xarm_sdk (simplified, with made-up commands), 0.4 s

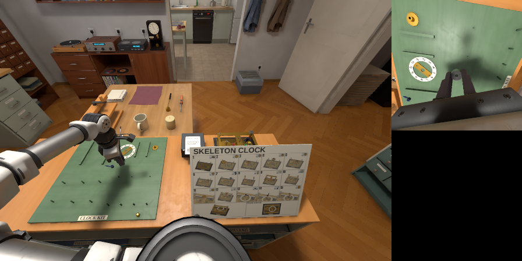R 630 316 101, 1 -1 -100, -93 -36 0, 22. Base. Camera 251 -2 662, 70 -2 -71, -3 -100 0
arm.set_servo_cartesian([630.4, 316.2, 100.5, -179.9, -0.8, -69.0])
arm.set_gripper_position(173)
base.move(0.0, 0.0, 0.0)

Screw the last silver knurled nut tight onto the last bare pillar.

arm.set_servo_cartesian([667.3, 220.0, 108.3, -180.2, -1.2, -58.6])
arm.set_gripper_position(0)
base.move(0.0, -0.2, 0.0)
